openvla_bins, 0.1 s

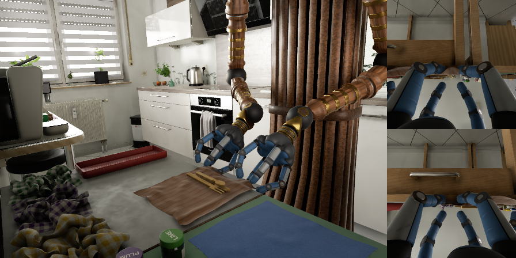R 46 125 921, -65 66 -37, 9 -41 -91, 47, tips 0 -33 179, 32 0 179, 0 34 178, -33 0 179. L 168 152 768, -65 67 -37, 76 62 -21, 48, tips 0 34 179, 34 0 179, 0 -34 179, -34 0 179. Base. Camera 1100, -5 -97 -22

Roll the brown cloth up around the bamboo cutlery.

129 127 128 128 128 128 52 128 129 128 127 128 128 128 127 128 129 128 128 129 127 129 128 128 128 54 128 127 128 127 128 128 128 129 128 129 128 128 128 128 128
